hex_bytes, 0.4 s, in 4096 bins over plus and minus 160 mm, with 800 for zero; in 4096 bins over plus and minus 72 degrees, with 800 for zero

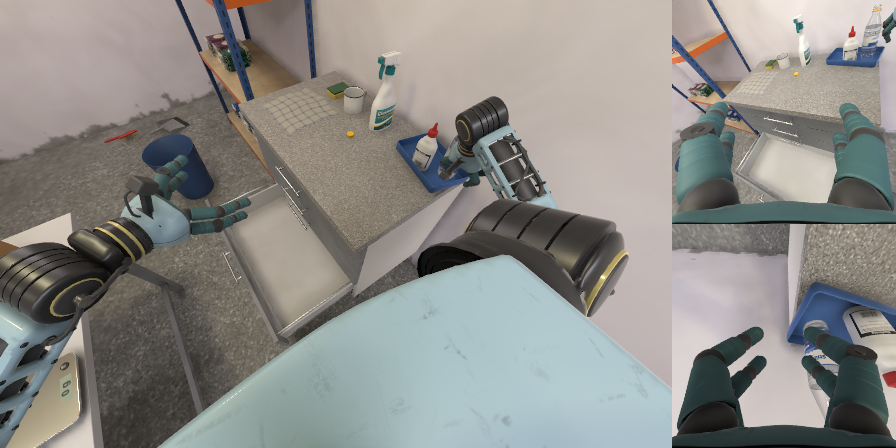R 358 466 453, 36 90 26, -61 1 79, 41, tips 19 -29 131, 19 28 131, -19 28 131, -19 -29 131. L -226 315 265, 36 34 87, 83 31 -47, 112, tips 19 66 131, 19 -66 131, -19 -66 131, -19 66 131. Camera 1460, 0 85 52, 100 0 0

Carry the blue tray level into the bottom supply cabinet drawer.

829967A2890487F932A158008008008008008008008008008008008008017FF80A800800800000800800800800800800800800800800800800
